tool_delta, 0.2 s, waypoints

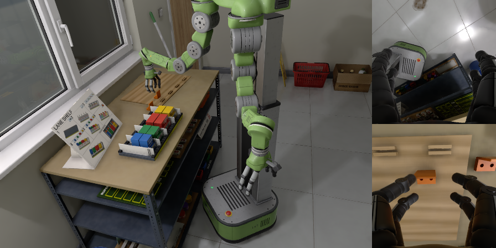R -316 867 1763, 7 100 -5, -44 -1 -90, 57, tips 18 -36 147, 18 37 147, -18 37 147, -18 -36 147. L 198 813 763, 0 100 0, -81 0 -58, 126, tips 18 74 147, 18 -74 147, -18 -74 147, -18 74 147. Base. Camera 957, -6 56 83, 99 10 0

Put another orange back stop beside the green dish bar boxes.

R492482505501499500501t500500500i500500500m500500500r500500500 L500500500500500501500 B500500500
